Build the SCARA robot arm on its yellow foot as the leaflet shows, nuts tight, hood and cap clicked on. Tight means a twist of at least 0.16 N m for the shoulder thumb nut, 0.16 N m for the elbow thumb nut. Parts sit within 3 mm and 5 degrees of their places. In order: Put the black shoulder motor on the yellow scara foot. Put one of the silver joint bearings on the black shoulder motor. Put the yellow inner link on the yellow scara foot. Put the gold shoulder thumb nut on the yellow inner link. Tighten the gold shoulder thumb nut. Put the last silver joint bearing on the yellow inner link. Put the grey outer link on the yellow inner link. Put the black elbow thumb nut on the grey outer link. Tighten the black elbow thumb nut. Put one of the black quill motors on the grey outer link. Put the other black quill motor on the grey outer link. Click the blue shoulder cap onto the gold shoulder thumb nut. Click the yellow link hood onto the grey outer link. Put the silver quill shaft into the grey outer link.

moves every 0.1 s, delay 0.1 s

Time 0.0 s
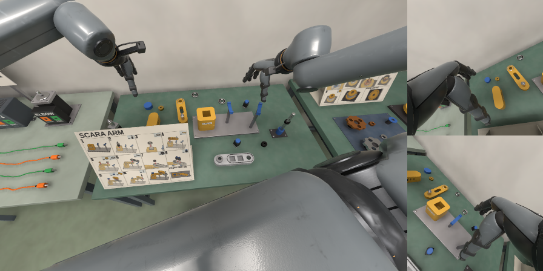C558 R545592362499600500465500594096t517487622i529606624m506607625r482607621e592493275 L434582359500600501535501406096t517513622i529394623m506393625r482393621e384535268

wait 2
Rr501490501
Rr504458495
Rr505437468
Rr504449449
Rr501477455
Rr500497477
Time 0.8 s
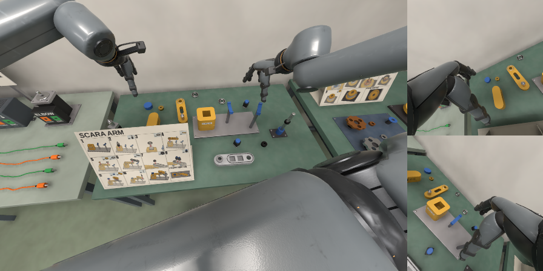C558 R545592362499600500465500594096t517487622i529606624m506607625r487543591e592493275 L434582359500600501535501406096t517513622i529394623m506393625r482393621e384535268

Rr500500492
hold
hold
Lr501511502
Lr504542495
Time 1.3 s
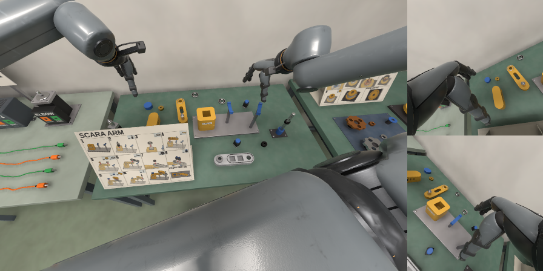C558 R545592362499600500465500594096t517487622i529606624m506607625r487540567e592493275 L434582359500600501535501406096t517513622i529394623m506393625r482396622e384535268

Lr505563468
Lr504551450
Lr501523457
hold
Lr500501493
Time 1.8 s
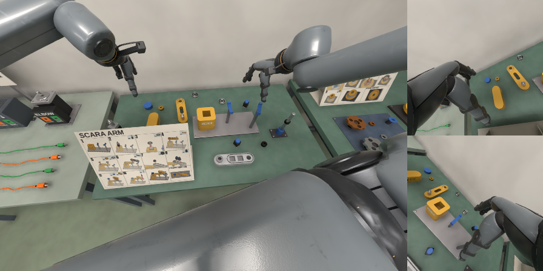C558 R545592362499600500465500594096t517487622i529606624m506607625r487540567e592493275 L434582359500600501535501406096t517513622i529394623m506393625r487460573e384535268

Lr500500495
Lr500499496 B504500496
B513500484
B526499468
R501502504 L501502505 B539498452
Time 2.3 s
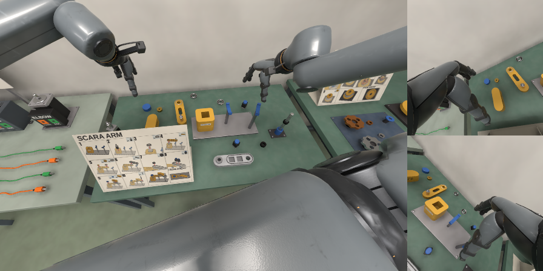C558 R545591363499600501465499594096t517487622i529606624m506607625r487540567e592493277 L434581360500600501535501406096t517513622i529394623m506393625r487460567e384535267

B549497441
B557497434
B561496429
R501500500 B561496428
L502499499 B559496430
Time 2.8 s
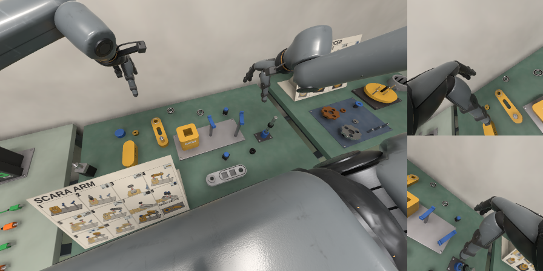C558 R546592362500600500465500594096t517487622i529606623m506607625r487540567e593492275 L435582359500600501535501406096t517513622i529394623m506393625r487460567e385535268

B554497439
B546498448
L500499497 B536498459
B523499473
R500498495 B510500490
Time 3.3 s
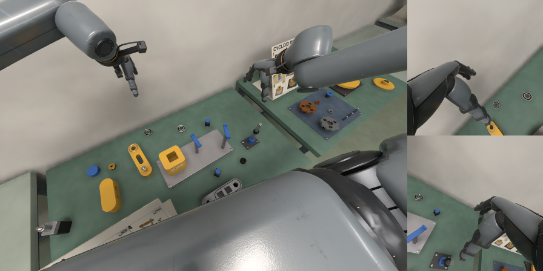C559 R546592362499600500465500594096t517487622i529606623m506607625r487540567e592492274 L435582359500600500535500406096t517513622i529394623m506393625r487460567e385535264

R499497495 L499497494
hold
hold
hold
hold
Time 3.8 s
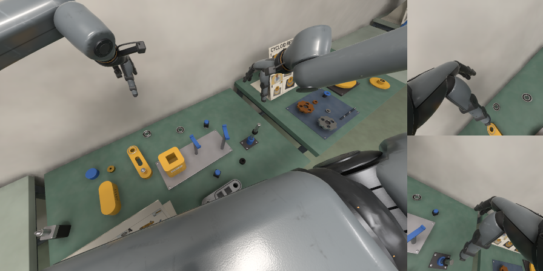C558 R545591362499600500465500594096t517487622i529606623m506607625r487540567e592493276 L434581359500600501535501406096t517513622i529394623m506393625r487460567e385535269

hold
hold
hold
hold
L493505491500494500500t500497501i500502501m500503500
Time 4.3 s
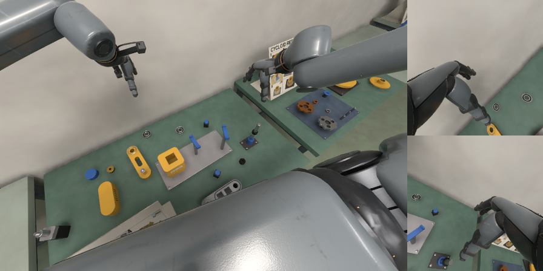C558 R545591362499600500465500594096t517487622i529606623m506607625r487540567e592493276 L434582359500600501535501406096t517513622i529394623m506393625r487460567e384535268

L486511480500488500500t500492502i499508501m500508500
L479515469500483500500t500488502i499511501m500512500
L473517461500479500500t500490501i499511500m500512500
L471518458499476500500t500489500i499511500m500512500
L470519458499476500500t500491499i499510500m500511500
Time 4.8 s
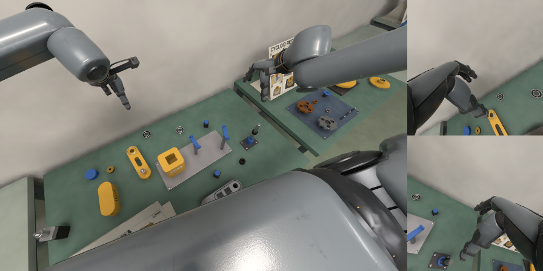C558 R545592362499600500465500594096t517487622i529606623m506607625r487540567e592492275 L424589345500600501559501420077t517500624i528407625m506407625r487460567e379535260

L471519459499476501500t500492500i500505500m500505500
L471520459499476501500t500496500i500503500m500504500
L472519459499476500500t500497500i500502500
L471519458499476500500t500490500i500505500m500505500r500500498
L470519458499476500500t500499500i500501500m500501500r500501500
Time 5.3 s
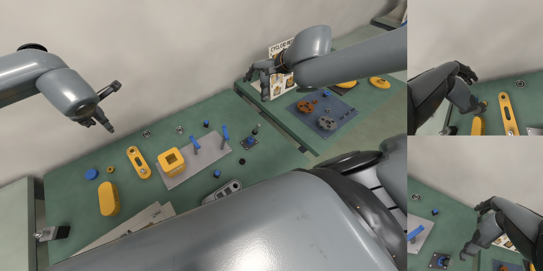C558 R545592362499600500465500594096t517487622i529606623m506607625r487540567e592492275 L409599322500600501588500453058t517491624i527416625m506416625r487460567e374535246

L470520458499476500500r500500501
L471520458499476500500m500498500r500500501
L471519458499476500500
L471519458499476500500
L471519458499477500500
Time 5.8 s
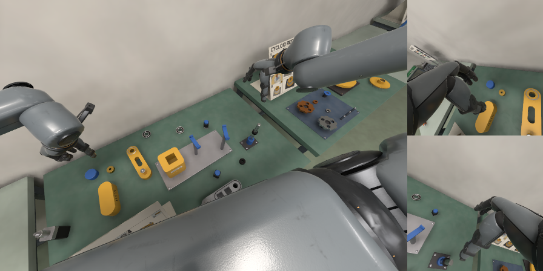C558 R545592362499600500465500594096t517487622i529606623m506607625r487540567e592492275 L393609300500600501600500496057t517490624i527416625m506416625r487460567e371535230

L471519458499483501500
L471519459500491501500
L471519459500496500500
L472519458
L472519458
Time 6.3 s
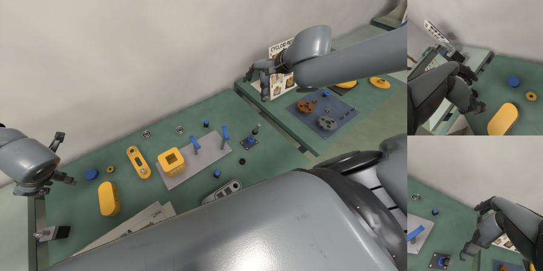C558 R545592362499600500465500594096t517487622i529606623m506607625r487540567e592492276 L376621275500600500598500517057t517490624i527416625m506416625r487460567e374528209

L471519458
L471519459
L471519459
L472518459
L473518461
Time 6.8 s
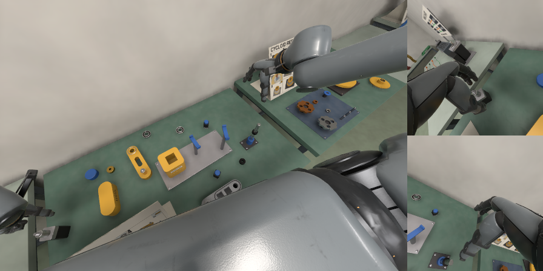C558 R545592362499600500465500594096t517487622i529606623m506607625r487540567e592492275 L362630255500600500599500517058t517490624i527416625m506416625r487460567e380521198

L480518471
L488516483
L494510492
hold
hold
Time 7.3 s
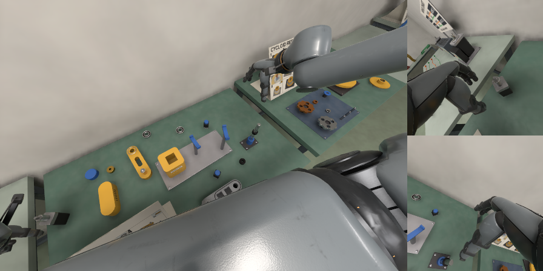C558 R545592362499600500465500594096t517487622i529606623m506607625r487540567e592493275 L355638244500600500599500517058t517490624i527416625m506416625r487460567e382519196

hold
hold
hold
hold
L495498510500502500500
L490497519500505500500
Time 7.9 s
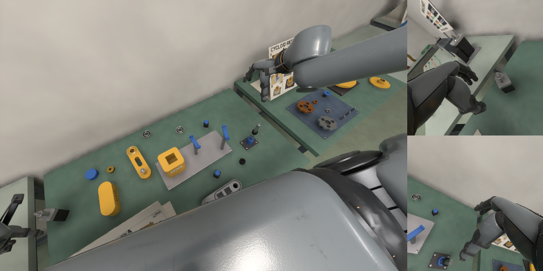C558 R545592362499600500465500594096t517487622i529606623m506607625r487540567e592493275 L355638244500600500599500517058t517490624i527416625m506416625r487460567e381519196

L486495527500508500500
L484495530500509500500
L486500525500508500500
L491506516500506500500
L497505508
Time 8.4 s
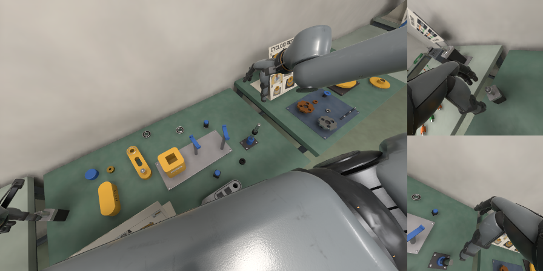C558 R545592362499600500465500594096t517487622i529606623m506607625r487540567e592492275 L348636257500600499600500504058t517490624i527416625m506416625r487460567e379522199

L499501502
hold
hold
hold
hold
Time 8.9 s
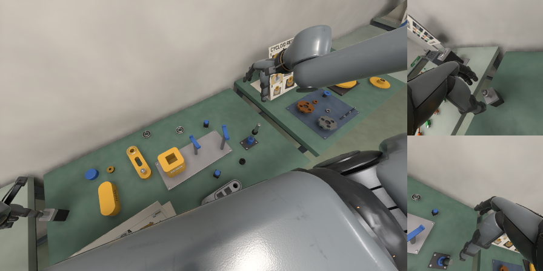C558 R545592362499600500465500594096t517487622i529606623m506607625r487540567e592493276 L347637259500600500600500502058t517490624i527416625m506416625r487460567e378524200

L497511504501502500500m500501500
L495522507501503500500t500490499i500505500m500505499r500500499
L496533506t500498500i500502500m500502500r500499500
L498540502t500493500i500504500m500504500r500500499
L500537500t501482497i499510499m500510498r500500498e491523518
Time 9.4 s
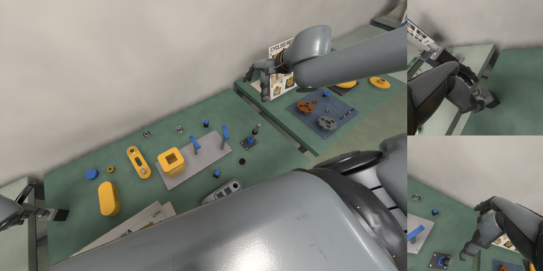C558 R545592362499600500465500594096t517487622i529606623m506607625r487540567e592492275 L345650261500600500600500499050t517485624i527419625m506419624r487459566e373533206

L501527499t500497500i500502500m500502500r500501500
L500513501t500506500i500498500m500498501r500500501
Lt500508500i500496500m500496501
Lt500506500
Lt500502500
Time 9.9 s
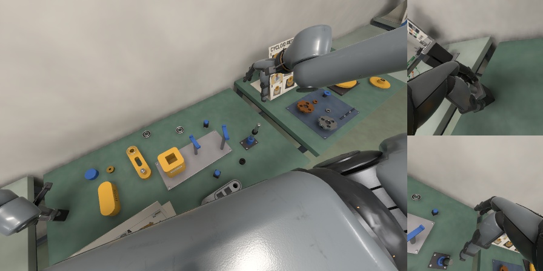C558 R545591362499600500465500594096t517487622i529606623m506607625r487540567e592492275 L345658261500600500600500499048t517485623i527421625m506420625r487460566e372537210

hold
hold
hold
L500499499
hold
hold
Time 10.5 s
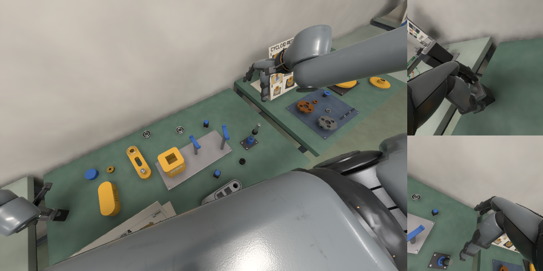C558 R545591362499600500465500594096t517487622i529606623m506607625r487540567e592492275 L345658261500600500600500499050t517487623i527420625m506420624r487460567e372537210

hold
Lt500494500i500505500m500505500
hold
Li500505500m500505500
Lt500496500i500505500m500505500
Li500499500m500499500
L501500500t500493499i500503499m500503499
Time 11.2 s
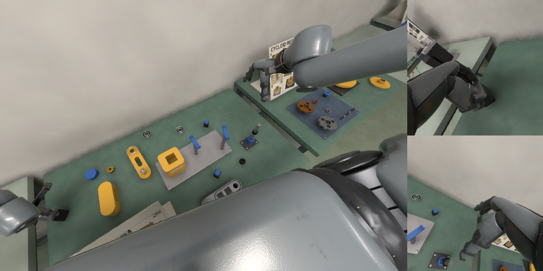C558 R545591362499600500465500594096t517487622i529606623m506607625r487540567e592492275 L345658261500600500600500499040t517481623i526425625m506425625r487460567e372537210

Lt502477495i499511498m500511497r500500497
Lt504463487i498520495m500520493
L500494500t504461484i498522494m500521492r500500497
L500485500t505459484i498523494m500522492r500500497
L501470503r500500497
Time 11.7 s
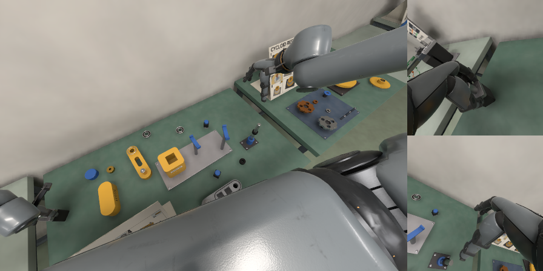C558 R546591362500600500465500594096t517487622i529606623m506607625r487540567e592492275 L346657260500600500600500499035t516478623i526426624m506426624r487460563e372537209

L506457506m500523492r500500497
L515451512t506459483m500522492r500500497
L525456520
L534468528r500499498
L539480533
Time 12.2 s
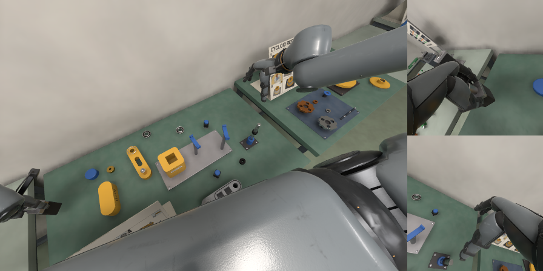C558 R545591362499600500465500594096t517487622i529606623m506607625r487540567e592492276 L353636267500600501600500499035t516478623i526427624m506426625r487459559e376527203

L540489535
L541493535r500499498
L543494535500501500500
L543494534500503500500e493520537
L544494533500507500500e495516536
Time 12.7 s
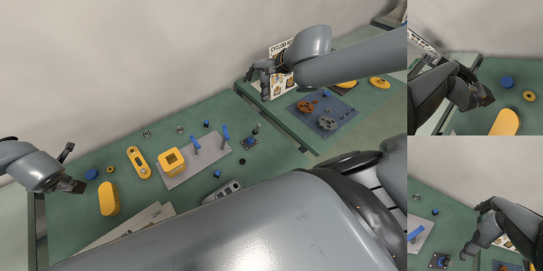C558 R546591362500600500465500594096t517487622i529606623m506607625r487540567e592492275 L377632287500600500600500498035t516478623i526427624m506426625r486458556e371536218

L545494531500512500500e498515534
L546494527500516500500e500514530
L548494524500518500500e502513531
L549494521500518500500
L551494519500517499500
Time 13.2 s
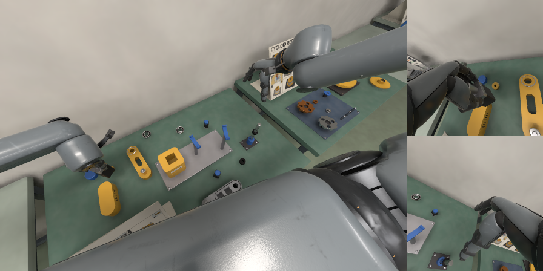C558 R545591362500600500465500594096t517487622i529606623m506607625r487540567e592492275 L399630301500600500596500473035t516478623i526427624m506426625r486458556e371542232

L552494516501517499500
L553494514500517500500
L553494511500517500500
L553494509500518500500
L554494508500518499500
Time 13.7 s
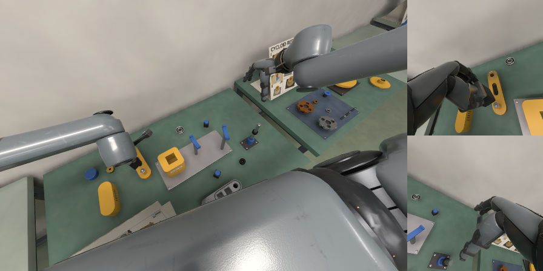C558 R545591362500600500465500594096t517487622i529606623m506607625r487540567e592492275 L427627309500600500583500444035t516478623i526427624m506426625r486458556e375550250

L553494508500517499500
L553494508501517500500
L552495508501517500500
L544498506500514499500
L529504504500511499500
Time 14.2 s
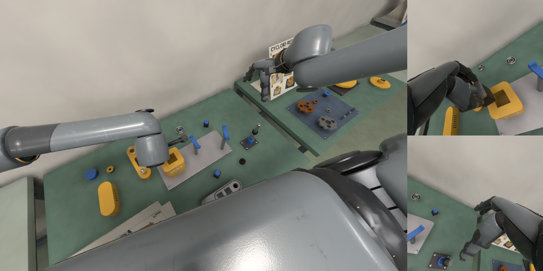C558 R545591362499600500465500594096t517487622i529606623m506607625r487540567e592492275 L457626314500600500560500420035t516478623i526427624m506426625r486458556e388556272

L515506502500507500500
L505503500
hold
hold
hold
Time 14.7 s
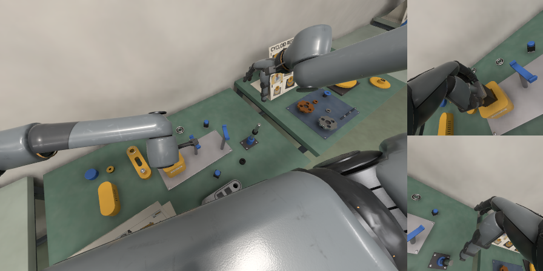C558 R545591362499600500465500594096t517487622i529606623m506607625r487540567e592492275 L461628314500600500555500416035t516478623i526427624m506426625r486458556e391557274

hold
L500499501
L500500502
L500501503
L500502502
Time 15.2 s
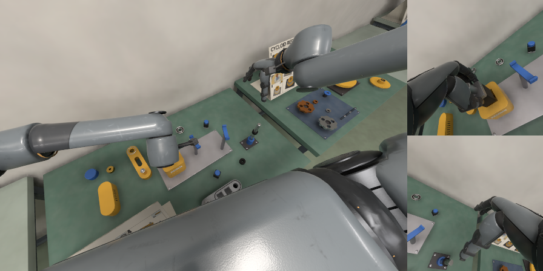C558 R545591362499600500465500594096t517487622i529606623m506607625r487540567e592492275 L461629315500600500555500416035t516478623i526427624m506426625r486458556e391558274

L500503501
L500504500
L500504500
L500504499
L500504500
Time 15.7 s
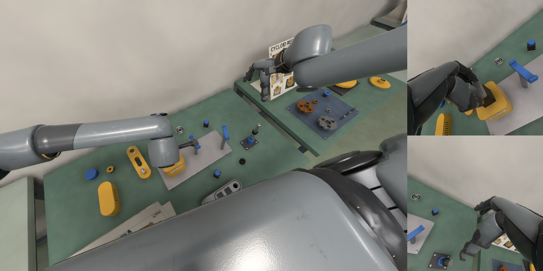C558 R545591362499600500465500594096t517487622i529606623m506607625r487540567e592492275 L461632316500600500555500416035t516478623i526427624m506427625r486458556e391559274

L500504500
L500504500
L500504500
L500503500
L500503500
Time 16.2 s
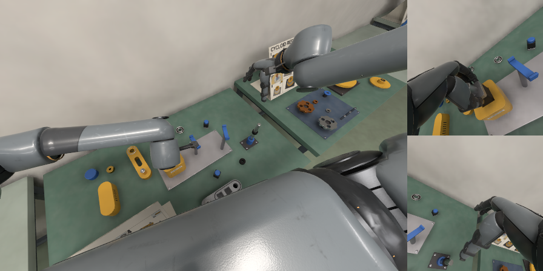C558 R545591362499600500465500594096t517487622i529606623m506607625r487540567e592492275 L461635316500600500555500416035t516478623i526427624m506427625r486458556e392560274

L500504500
L500504500
L500504499
L500504499
L500504500
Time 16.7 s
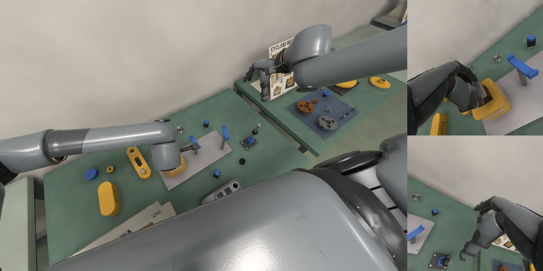C558 R545591362499600500465500594096t517487622i529606623m506607625r487540567e592492275 L461638316500600500555500416035t516478623i526427624m506427625r486458556e392562274

L500503500t507459483r500499500
L500503500
L500504500
L500504500
L500504500
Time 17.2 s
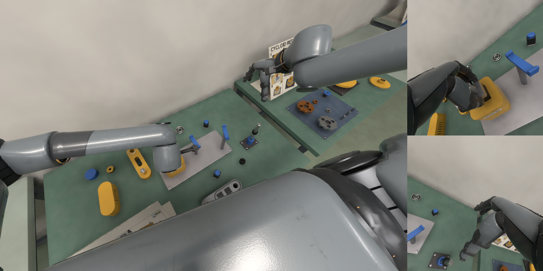C558 R545591362499600500465500594096t517487622i529606623m506607625r487540567e592492275 L461641316500600500555500416035t518479624i526427624m506427625r486457556e393563275

L500504500
L500504500
L500504500
L500504500
L501504500
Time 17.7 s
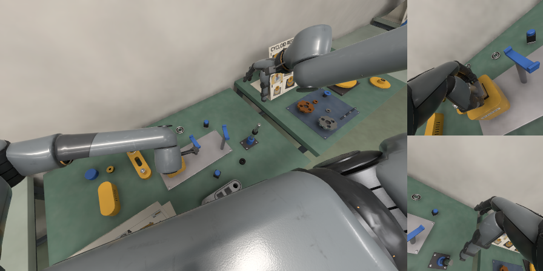C558 R545591362499600500465500594096t517487622i529606623m506607625r487540567e592492275 L461644316500600500555500416035t518479624i526427625m506427625r486457556e394565274

L501503500
L500505500
hold
L500498500
hold
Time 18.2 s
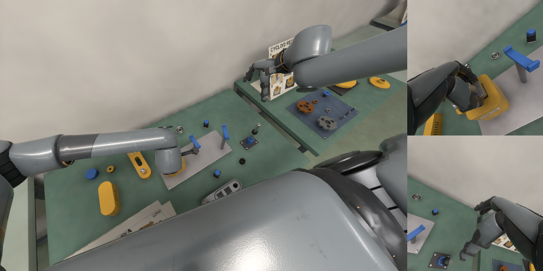C558 R545591362499600500465500594096t517487622i529606623m506607625r487540567e592492276 L461645316500600500555500416035t518478623i526427624m506427625r486457556e394566275

hold
hold
hold
hold
L500501500t502474492i499514497m500513496
L500500500t500495500i500502500m500502500
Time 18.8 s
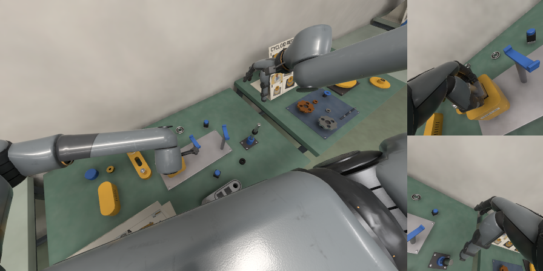C558 R545591362499600500465500594096t517487622i529606623m506607625r487540567e592492275 L461645316500600500555500416035t518479623i526427625m506427625r486457556e394565275

Lt500501500i500499500m500499500
Lt500501500i500498500m500499500
Lt500501500i500498500m500498500
Lt500501500i500498500m500498500
Lt500508499i501493500m500493499r500501503
Lt500509500i501492500m500492500r500502506
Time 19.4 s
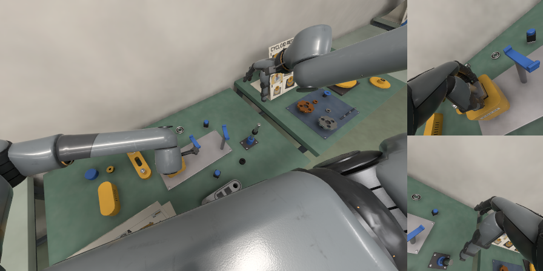C558 R545591362499600500465500594096t517487622i529606623m506607625r487540567e592492275 L461645316500600500555500416043t517482624i526423625m506423625r486457556e394565275

Lt500506500i500495500m500495500r500503506
Li500499500m500499500r500502506
Lt500499500i500501500r500501505
L500499500
L500497500i500501500
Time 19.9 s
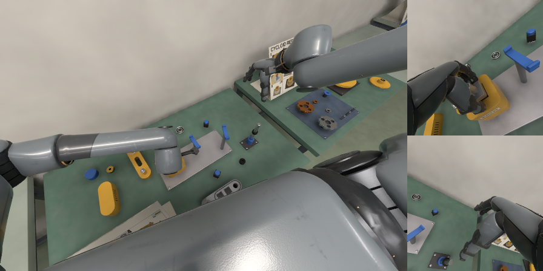C558 R545591362499600500465500594096t517487622i529606623m506607625r487540567e592492275 L461645316500600500555500416055t517489624i527417625m506418625r487460565e394565275

L500493500
L500487500
L499478500
L496469500
L490460503
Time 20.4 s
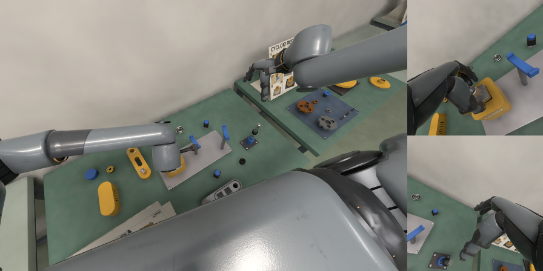C558 R545591362499600500465500594096t517487622i529606623m506607625r487540567e592492275 L461637316500600500555500416054t517489624i527418625m506418625r487460566e393562275

L483455506
L480453507
L479453507
L479453507
L479453507
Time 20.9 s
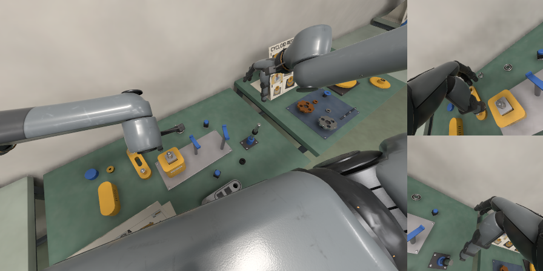C558 R545591362499600500465500594096t517487622i529606623m506607625r487540567e592492275 L451613319500600500555500416054t517489624i527418625m506418625r487460566e384547268

L479454507
L479454507
L479453507
L479453507
L479454507
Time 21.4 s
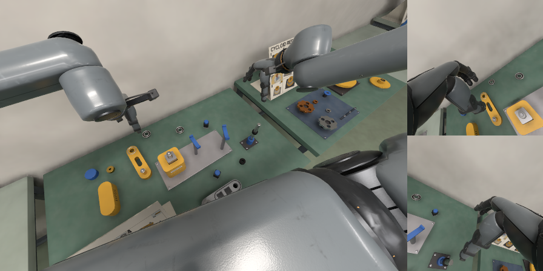C558 R545591362499600500465500594096t517487622i529606623m506607625r487540567e592492275 L440588323500600500555500416054t517489624i527418625m506418625r487460566e378533256

L481459507
L485468505
L490479503
L496490502
hold
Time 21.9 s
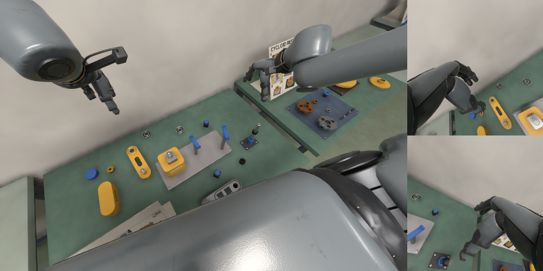C558 R545591362499600500465500594096t517487622i529606623m506607625r487540567e592492275 L432570325500600500555500416054t517489624i527418625m506418625r487460566e376526248

L500500500
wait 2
L501501500500499498500
L505503499500498495500
L509504498500497491500
L513505498500495486500
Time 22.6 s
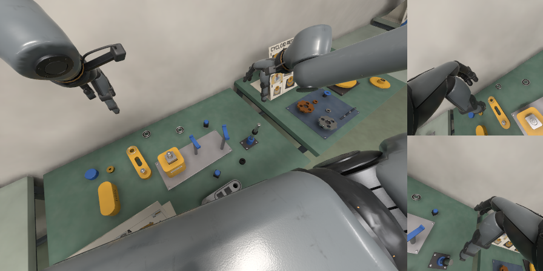C558 R545591362499600500465500594096t517487622i529606623m506607625r487540567e592492275 L433571325503600500556498417054t517489624i527418625m506418625r487460566e376526248

L517506497500493482500
L521505496499491478500
L525503495498489473500
L528500495497486468500
L530496495495483464500
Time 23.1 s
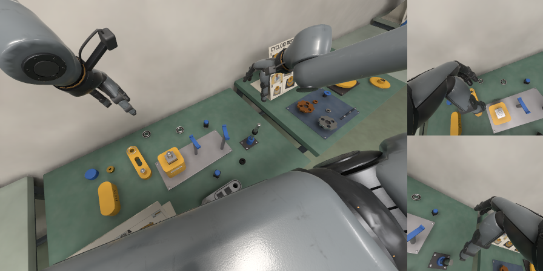C558 R545591362499600500465500594096t517487622i529606623m506607625r487540567e592492275 L446573323544590503563472428054t517489624i527418625m506418625r487460566e374532245

L531489494492480461500e495510487
L531482494488477457500e495508485
L530474495485474454500e495512485
L525467496482472451500e495513481
L519462498478472450500
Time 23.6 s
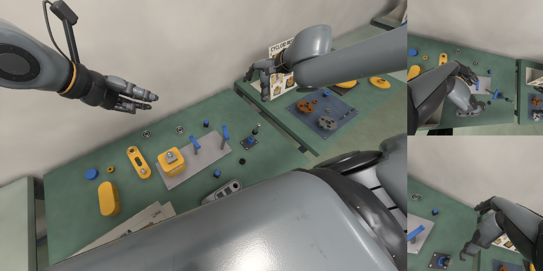C558 R545591362499600500465500594096t517487622i529606623m506607625r487540567e592492275 L463564321588545517548423458054t517489624i527418625m506418625r487460566e372536239

L511458500475473450500
L503456502472473450500
L495457505468473449500
L488461508465474449500
L480468512463475449500
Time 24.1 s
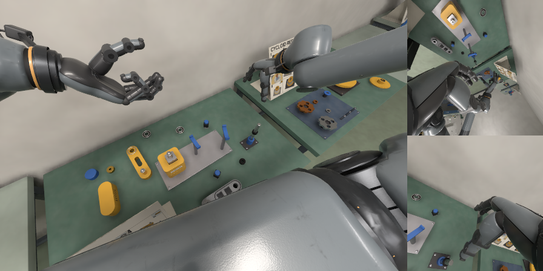C558 R545591362499600500465500594096t517487622i529606623m506607625r487540567e592492275 L467540323578481560469406510054t517489624i527418625m506418625r487460566e370541229

L473476515461475449500
L468485516459476449500
L464495517459476450500
L461504517459475451500
L458511517461474452500
